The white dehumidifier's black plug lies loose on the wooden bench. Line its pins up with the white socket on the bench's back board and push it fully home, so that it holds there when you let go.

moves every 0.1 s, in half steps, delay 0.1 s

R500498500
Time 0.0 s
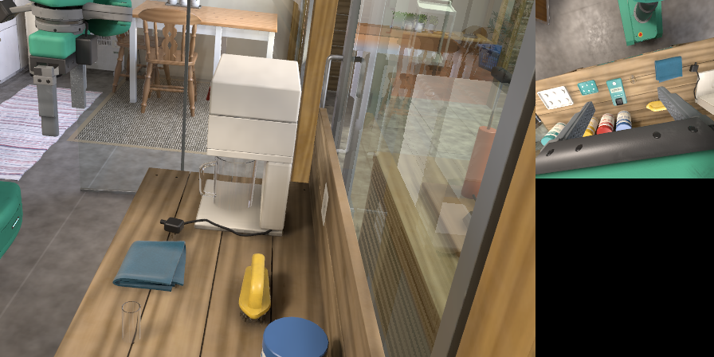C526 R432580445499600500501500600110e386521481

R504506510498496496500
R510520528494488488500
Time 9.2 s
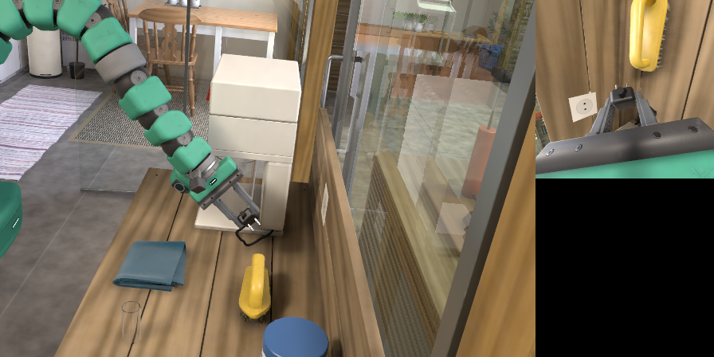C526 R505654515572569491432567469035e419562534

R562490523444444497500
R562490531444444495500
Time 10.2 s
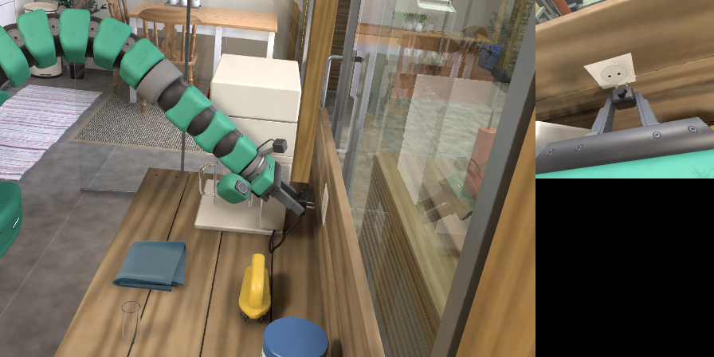C526 R533653531579561498497501400035e432576542

R504496510
R502496508
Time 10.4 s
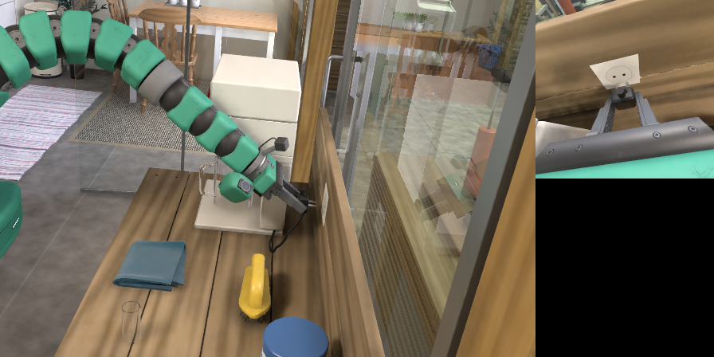C526 R533652532580561499498500400035e433577543

hold
R500496502
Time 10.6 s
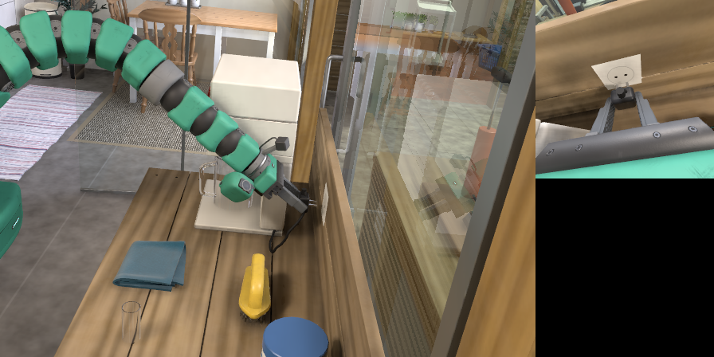C526 R534652533580561499498500400035e433577543

hold
hold
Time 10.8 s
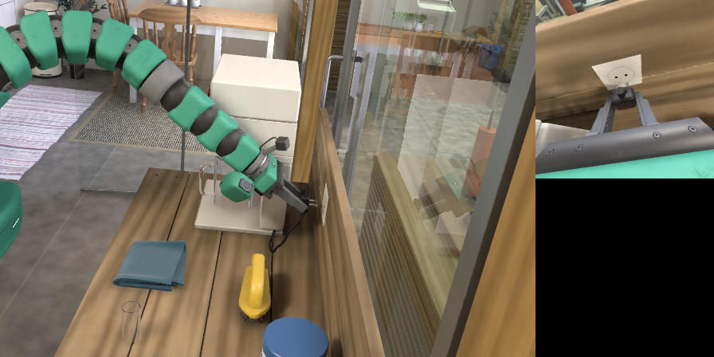C526 R534652533580561499498500400035e433576543

hold
hold
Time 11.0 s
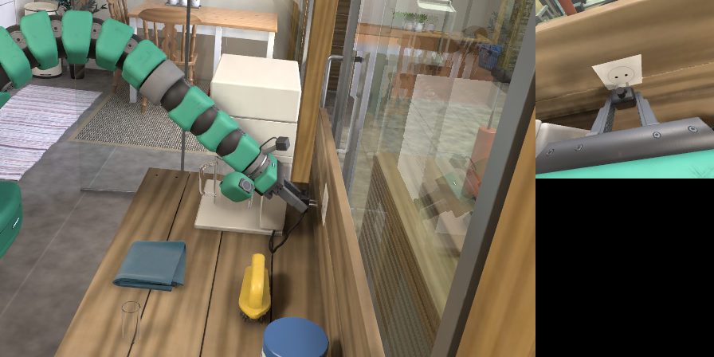C526 R534652533580561499498500400035e433576543

R502498500
R506498500
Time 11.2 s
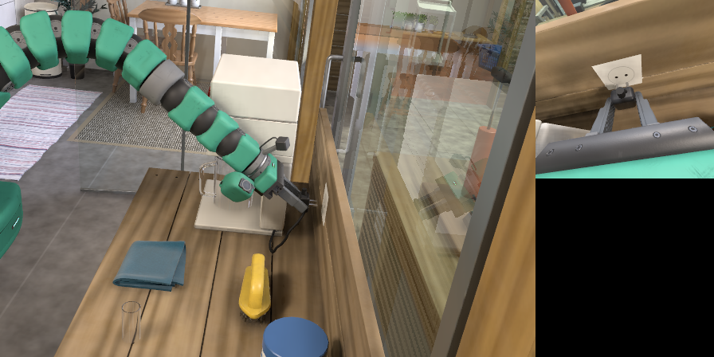C526 R534652533580561499498500400035e433576543

R508498500
R508496500
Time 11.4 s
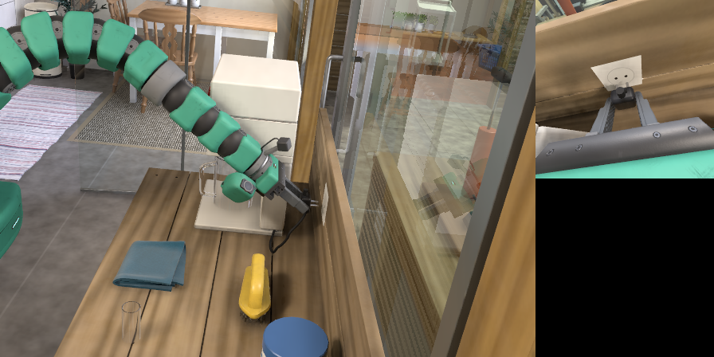C526 R535653533579561499498500400035e434576542

R510496500
R510498498
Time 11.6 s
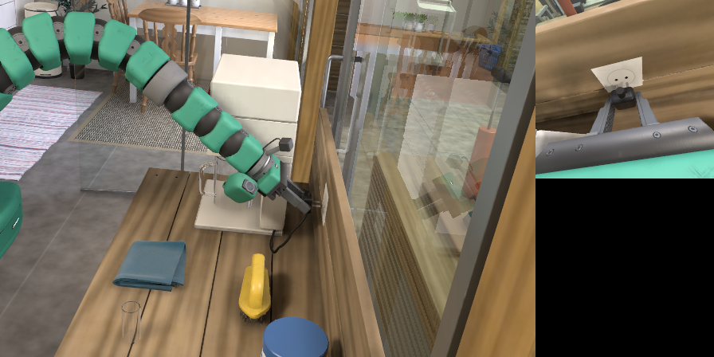C526 R536653533579561499498500400035e435576541

R510498498
R510496500
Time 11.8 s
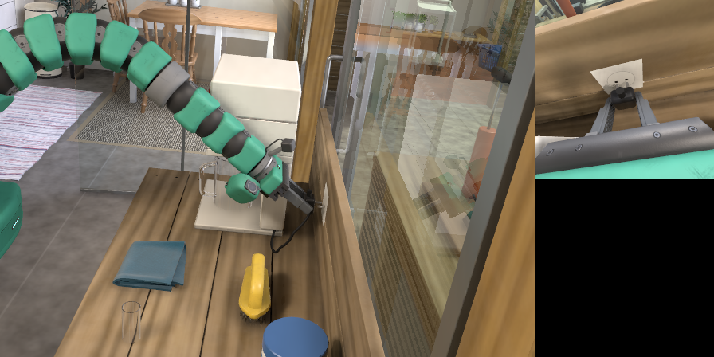C526 R537653533579561499498500400035e436576540

R510496500
R510496502
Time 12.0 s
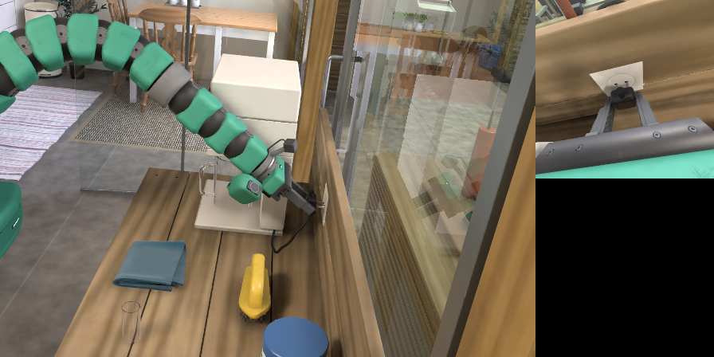C526 R538653533579561499498500400035e438576539

R512496500
R512498500
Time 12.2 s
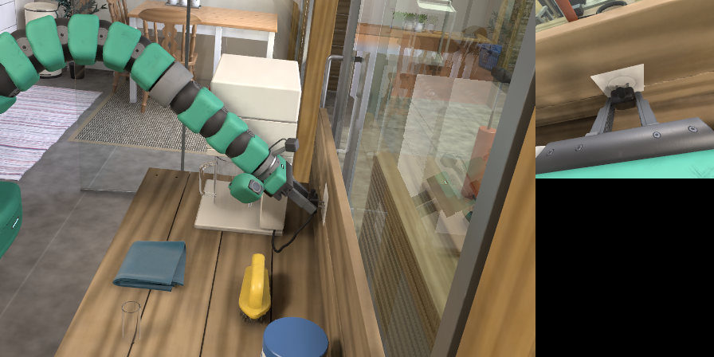C526 R540653533580560498498500400035e439576538

R510498500
R514498500
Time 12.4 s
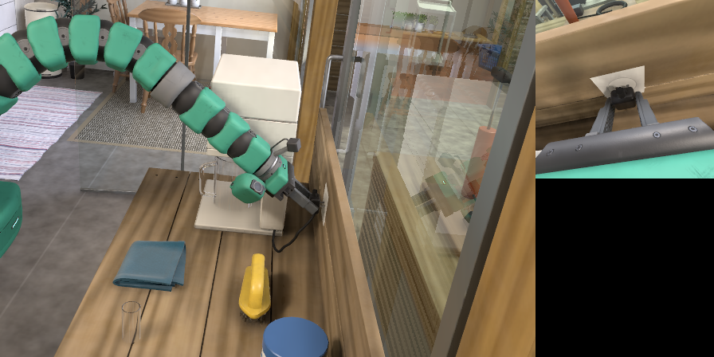C526 R540653533580561498498500400035e439576538

R516498500
R514498500
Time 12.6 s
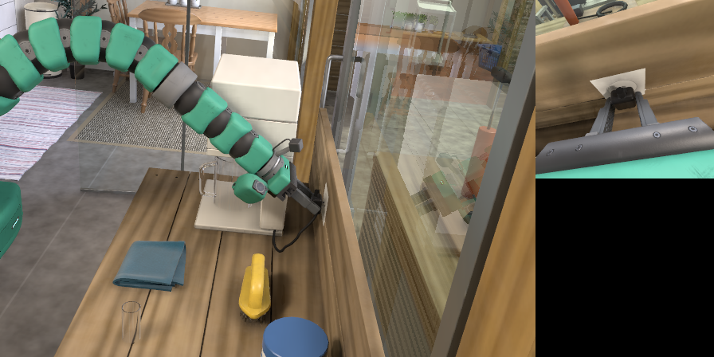C526 R541653533580561499498500400035e441576537

R514498500
R516498498
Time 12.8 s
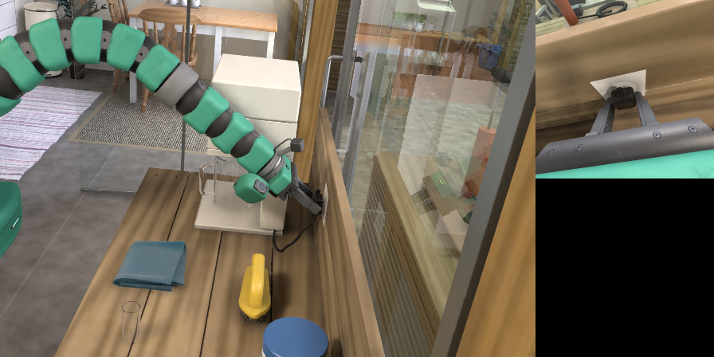C526 R542653533579561498498500400035e442575535

R518498498
R518498498
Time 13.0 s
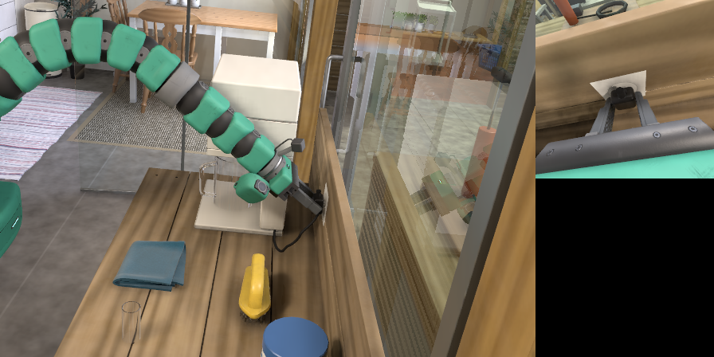C526 R542653533579561499499500400035e442575534

R518498498
R516498498
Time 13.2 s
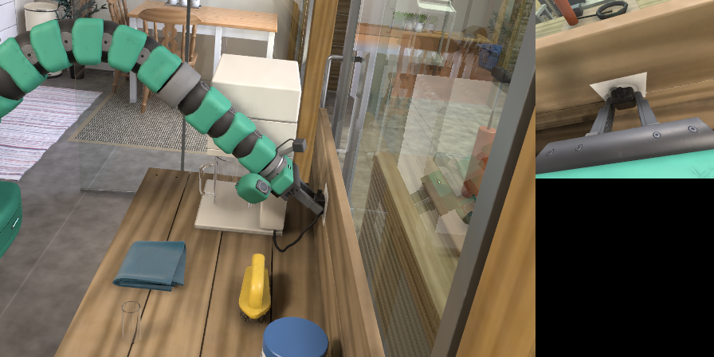C526 R543653533579561499499499400035e443575534

R516498498
R516498498
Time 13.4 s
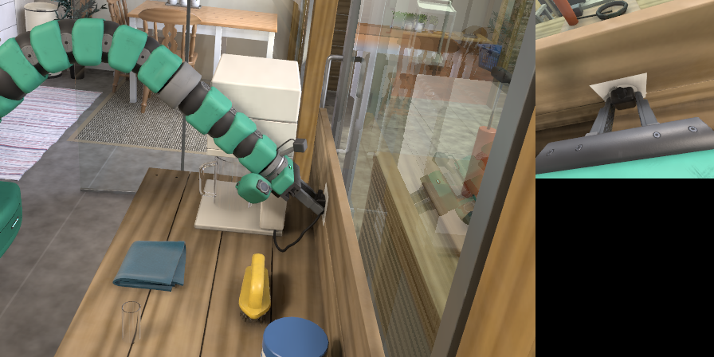C526 R543653533579561499499500400035e443575533

R518498498
R520498498
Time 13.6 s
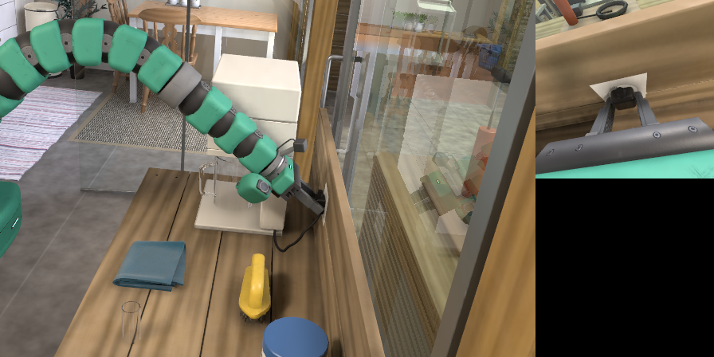C526 R543653533579561499499500400035e444575532

hold
hold
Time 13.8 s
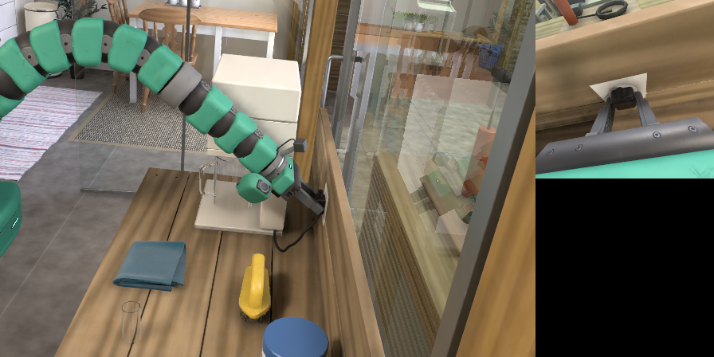C526 R543653533579562499499500400035e444575532

R508498500
R496498500
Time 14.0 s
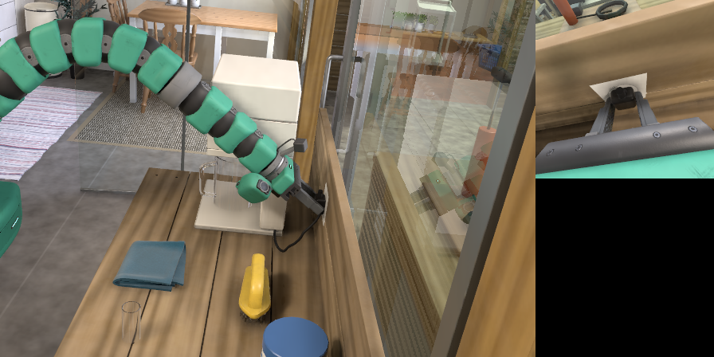C526 R543653533579562499499500400035e444575532

R494498500
R494498500
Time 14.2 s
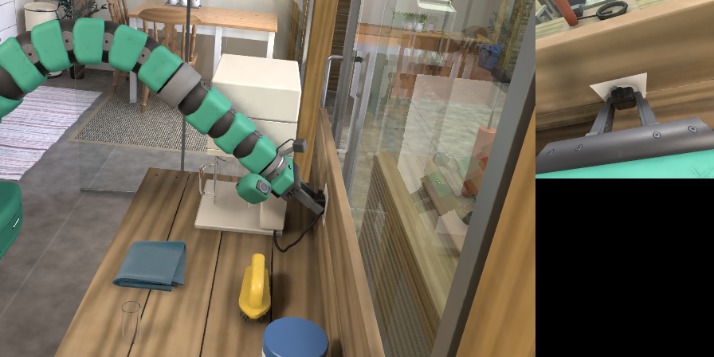C526 R543653533579561499498500400035e442575534

hold
hold
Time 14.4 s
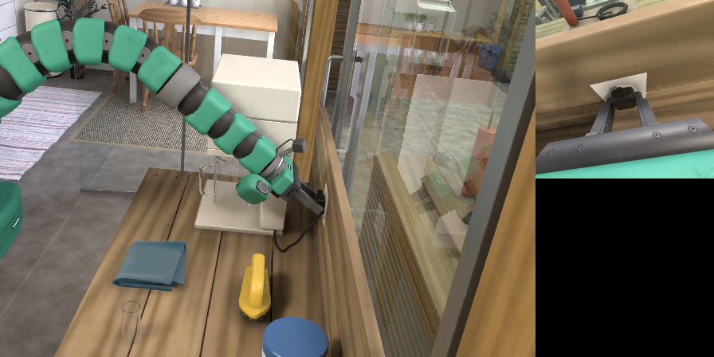C526 R543653533580560498498500400035e442576535

R496498500500500500519
R498500500
R500498498
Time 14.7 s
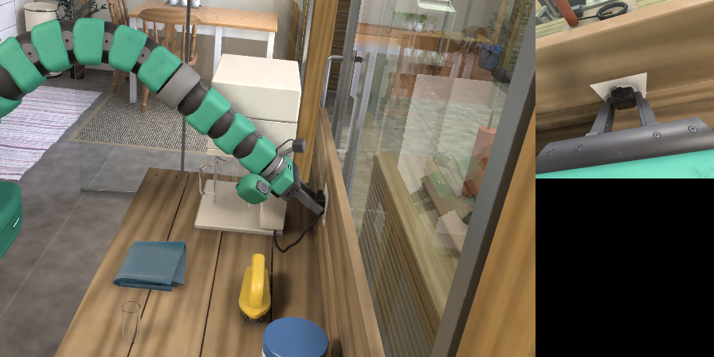C526 R543653533580561498498499400044e442576535

R498496498502500500503
R488490500
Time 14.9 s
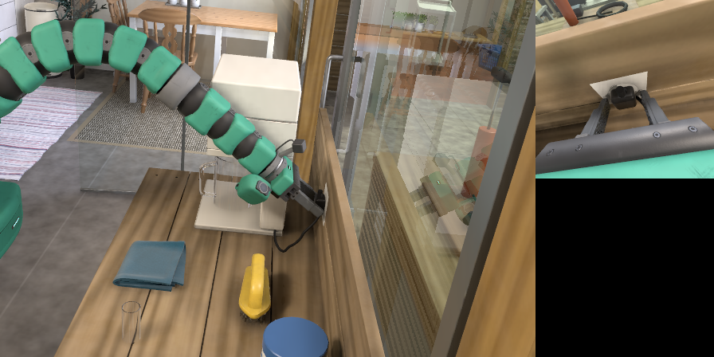C526 R543653533580561498498499400054e442576535

R478484500500500500506
R464476498
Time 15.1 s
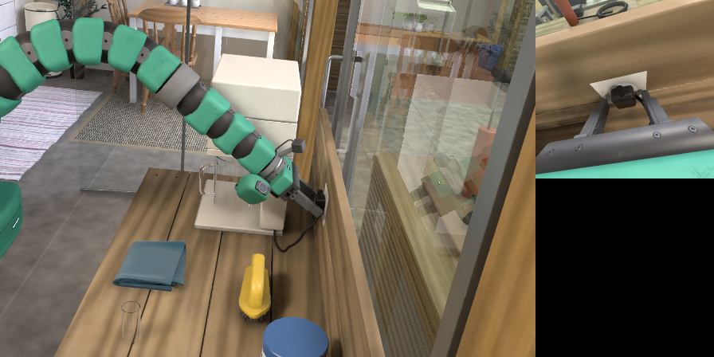C526 R542652533580561499499500400057e441575536

R452468495500500500507
R440464489
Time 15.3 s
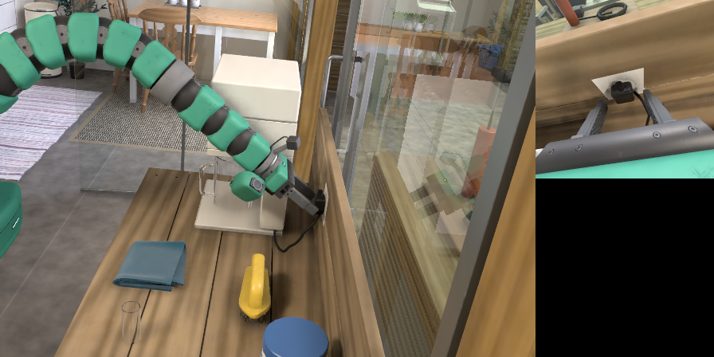C526 R538650532580560498498500400063e437574538

R436462483500500502507e444464515
R434460479e446460509
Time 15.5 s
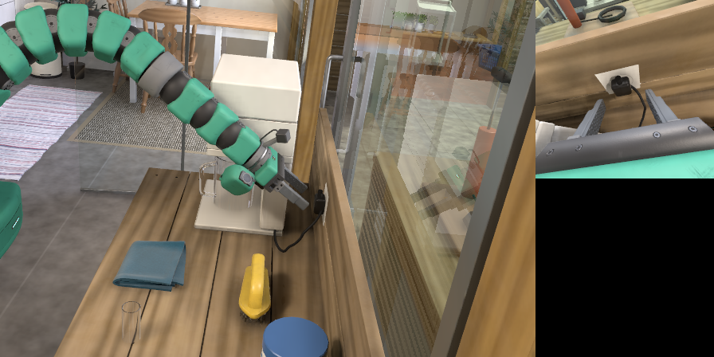C526 R532647531580560498498500400070e431571542

R436462477500500502503e450462505
R446472481e458468501
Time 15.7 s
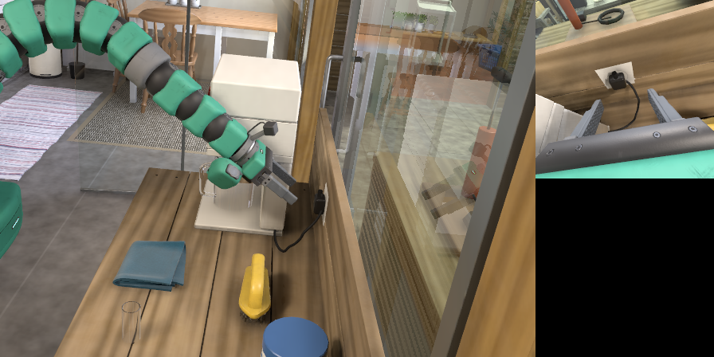C526 R523641528580560498498500400080e421566544

R462478487e472476498
R480490494e488486496
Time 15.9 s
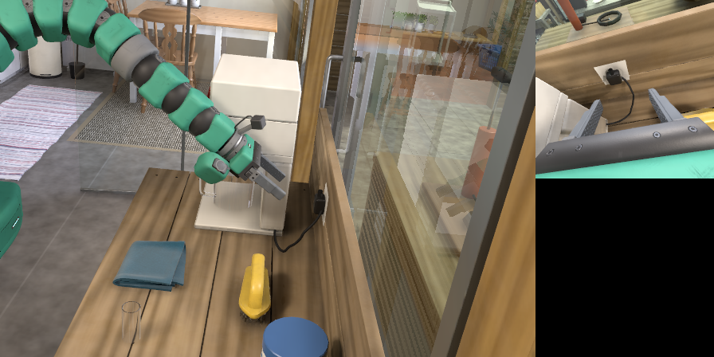C526 R519639526580560498498500400080e419565545

Re498492496
R500498504500498500500
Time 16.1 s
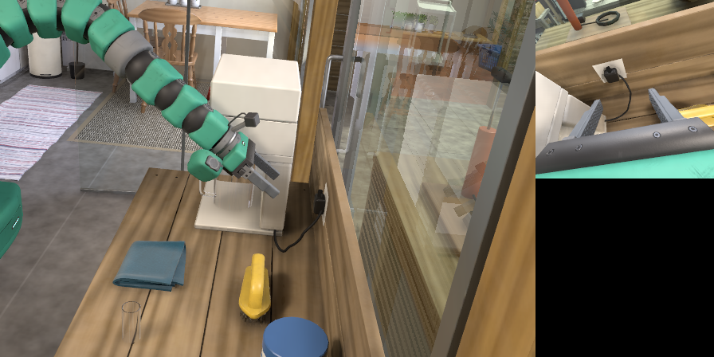C526 R516638525579561498498500400080e417563545

hold
hold
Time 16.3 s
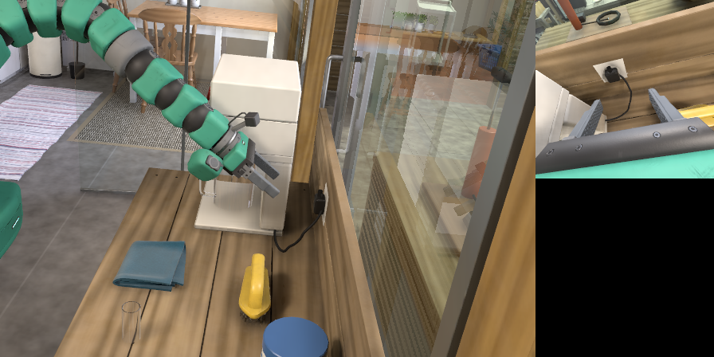C526 R517638526579561499498500400080e417563545

hold
hold
R498496502
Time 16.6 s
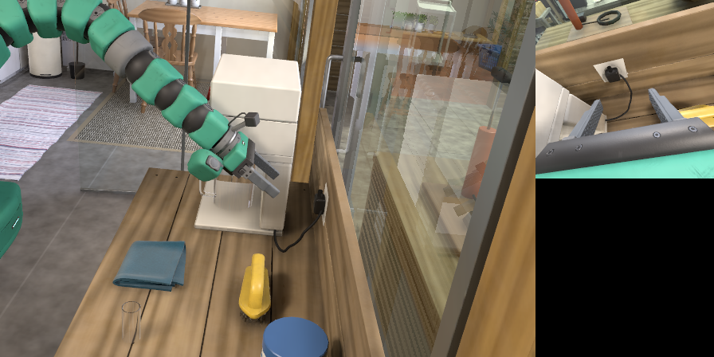C526 R517638526579561499499500400080e417563545

hold
hold
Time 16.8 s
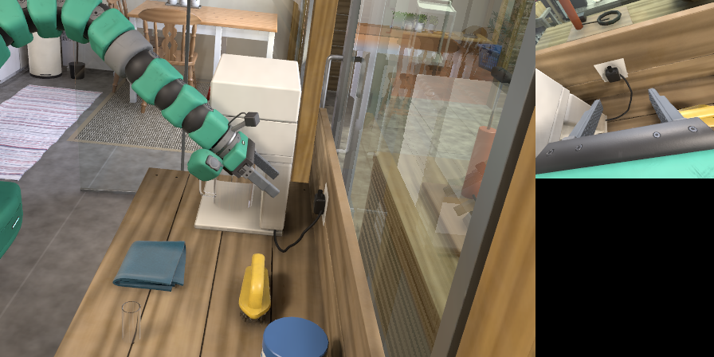C526 R516638526579561499499500400080e417563545

R500496500
hold
hold
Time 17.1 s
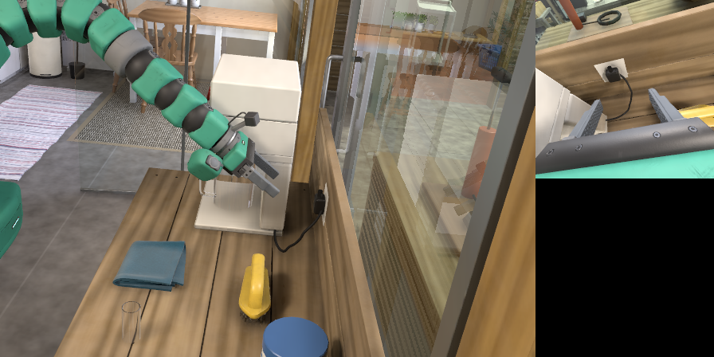C526 R516638526579561499499500400080e417563545

hold
hold
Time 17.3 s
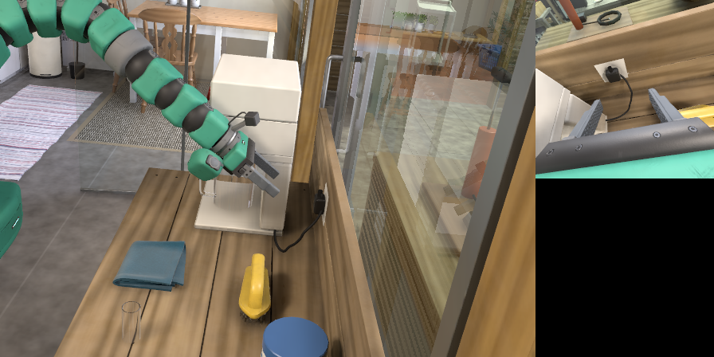C526 R516638526579561499499500400080e417563545

hold
hold
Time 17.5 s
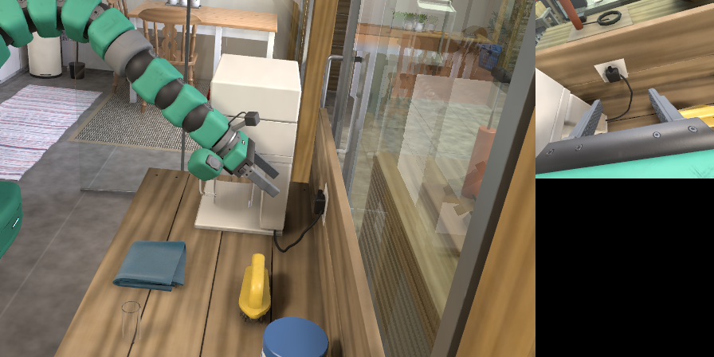C526 R516638526579561499499500400080e417563545

hold
hold
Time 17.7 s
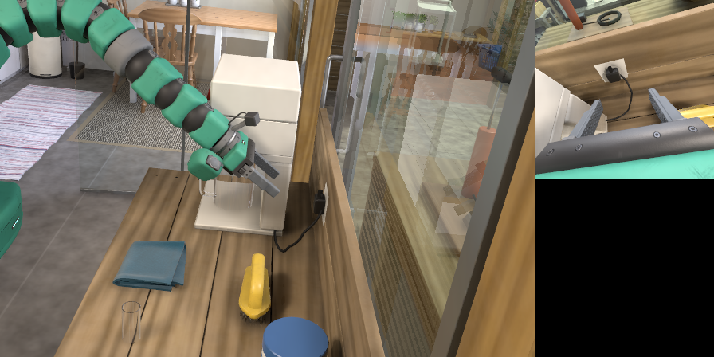C526 R516638526579561499499500400080e417563545

hold
